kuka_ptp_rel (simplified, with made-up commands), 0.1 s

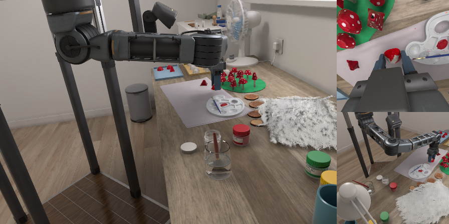R joints -29 82 -94 92 82 -86 78, 480 552 46, 0 0 -100, 70 -72 0, 45. Torso joints 228. Camera 1074 -456 469, -61 67 -42, 77 63 -11

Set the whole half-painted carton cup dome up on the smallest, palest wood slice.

PTP_REL {A1 1.87, A2 0.10, A3 0.28, A4 0.50, A5 0.09, A6 -0.34, A7 -1.42}
GRIP(43.6)
